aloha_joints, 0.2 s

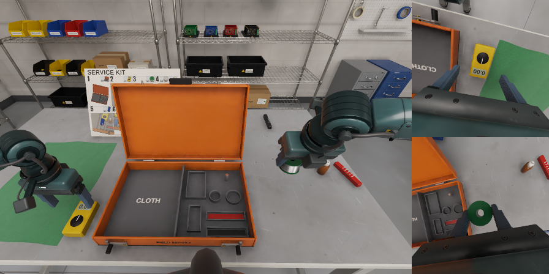R joints 108 58 -111 126 -107 72 -109, 441 -218 206, 38 0 -92, 1 -100 0, 49. L joints 74 76 -91 110 -99 76 -146, 391 371 93, 1 -1 -100, 3 100 -1, 91. Torso joints 444. Base. Head 0 40. Camera 114 0 562, 77 0 -64, 0 -100 0
[1.299, 1.327, -1.584, 1.926, -1.730, 1.323, -2.550, 0.83, 1.887, 1.005, -1.935, 2.203, -1.868, 1.255, -1.896, 0.45, 0.444, 0.000, 0.000, 0.000, 0.002, 0.699]

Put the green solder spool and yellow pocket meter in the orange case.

[1.250, 1.312, -1.605, 1.902, -1.766, 1.261, -2.556, 0.79, 1.887, 1.005, -1.935, 2.204, -1.868, 1.256, -1.896, 0.41, 0.444, 0.000, 0.000, 0.000, 0.000, 0.699]
